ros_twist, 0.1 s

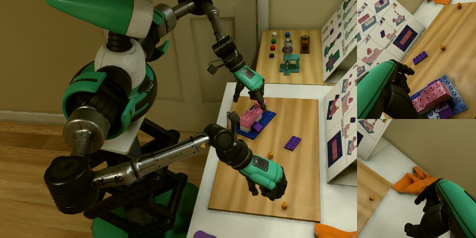R 532 -313 942, 1 0 -100, 100 1 1, 26, tips 15 18 125, 15 75 126, 6 44 74, -10 41 66, -22 39 59. L 441 123 866, -1 -1 -100, -91 41 0, 72, tips 15 12 123, 15 -105 124, 6 -43 75, -10 -41 66, -21 -39 59. Base. Camera 578 -957 1743, -27 72 -64, 96 24 -14

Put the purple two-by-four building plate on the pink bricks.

right_twist: {linear: {x: 0.000, y: 0.000, z: 0.000}, angular: {x: 0.00, y: 0.00, z: 0.00}}
right_gripper: {position: 0.026}
right_thumb: {thumb_x: 0.000, thumb_y: 0.000, thumb_z: 0.000}
right_index: {index_x: 0.000, index_y: 0.000, index_z: 0.000}
right_middle: {middle_x: 0.000, middle_y: 0.000, middle_z: 0.000}
right_ring: {ring_x: 0.000, ring_y: 0.000, ring_z: 0.000}
right_little: {little_x: 0.000, little_y: 0.000, little_z: 0.000}
left_twist: {linear: {x: 0.087, y: -0.038, z: 0.010}, angular: {x: 0.00, y: 0.00, z: 0.00}}
left_gripper: {position: 0.059}
left_thumb: {thumb_x: 0.000, thumb_y: -0.069, thumb_z: -0.001}
left_index: {index_x: 0.000, index_y: 0.048, index_z: 0.009}
left_middle: {middle_x: 0.000, middle_y: 0.000, middle_z: 0.000}
left_ring: {ring_x: 0.000, ring_y: 0.000, ring_z: 0.000}
left_little: {little_x: 0.000, little_y: 0.000, little_z: 0.000}
cmd_vel: {linear: {x: 0.000, y: 0.000}, angular: {z: 0.00}}
